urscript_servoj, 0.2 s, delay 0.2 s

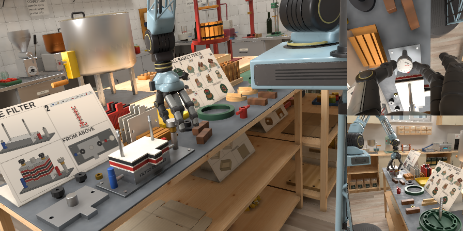R joints -56 41 -40 132 61 29 166, 495 170 125, -1 0 -100, -94 35 0, 37, tips 0 -33 175, 30 95 176, 0 28 178, -30 95 176. Torso joints 659. Base. Camera -110 1036 472, 54 -79 -30, -84 -52 -13
servoj([-0.9748, 0.7083, -0.6991, 2.3070, 1.0665, 0.5018, 2.8902])
rq_move(193)
set_thumb([0.000, -0.033, 0.175])
set_index([0.030, 0.095, 0.176])
set_middle([0.000, 0.028, 0.178])
set_ring([-0.030, 0.095, 0.176])
set_torso([0.659])
set_base([0.000, 0.000, 0.0000])

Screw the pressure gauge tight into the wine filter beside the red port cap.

servoj([-0.9824, 0.7134, -0.7064, 2.3071, 1.0772, 0.5066, 2.9315])
rq_move(218)
set_thumb([0.000, -0.023, 0.173])
set_middle([0.000, 0.011, 0.172])
set_ring([-0.030, 0.094, 0.176])
set_base([0.000, 0.000, 0.0005])
